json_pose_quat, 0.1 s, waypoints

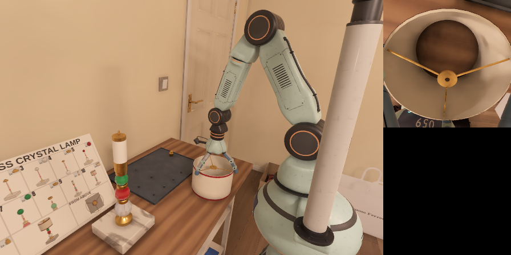R 324 -47 110, 0 0 -100, -33 -95 0, 142, tips 0 -99 135, 90 52 133, -89 51 133. Base. Camera 13 726 612, 46 -81 -35, -86 -51 7
{"arm": {"position": [0.324, -0.047, 0.110], "rotation": [0.001, -0.986, 0.165, -0.001], "gripper": 0.142, "thumb": [0.000, -0.099, 0.135], "index": [0.090, 0.052, 0.133], "middle": [-0.089, 0.051, 0.133]}, "base": [0.000, 0.000, 0.000]}

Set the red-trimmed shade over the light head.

{"arm": {"position": [0.324, -0.048, 0.114], "rotation": [0.001, -0.986, 0.166, -0.003], "thumb": [0.000, -0.089, 0.140], "index": [0.074, 0.043, 0.142], "middle": [-0.076, 0.044, 0.142]}, "base": [0.000, 0.001, 0.001]}
